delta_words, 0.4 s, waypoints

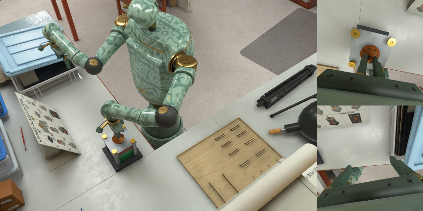R -584 1021 1187, 0 100 0, -66 0 75, 110. L -244 1151 757, 1 100 0, -56 1 83, 16. Base. Camera 2142, -2 77 64, 100 2 0

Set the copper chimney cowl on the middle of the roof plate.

R right 0 L right 1 down 1 ccw 1 open 16
